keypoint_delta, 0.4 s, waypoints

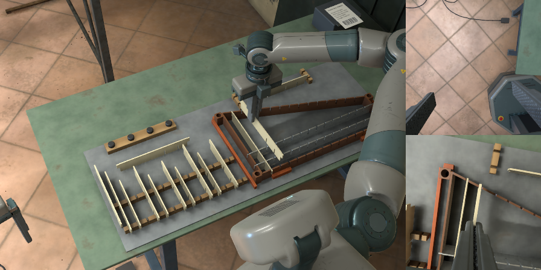R 142 1167 980, 0 100 0, 89 0 46, 2. L -427 1018 484, 0 100 0, 79 0 62, 128. Base. Camera 1257, 0 79 62, 100 0 0

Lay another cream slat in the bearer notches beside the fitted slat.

R504513500504501503497501498 L499500500 B500500500
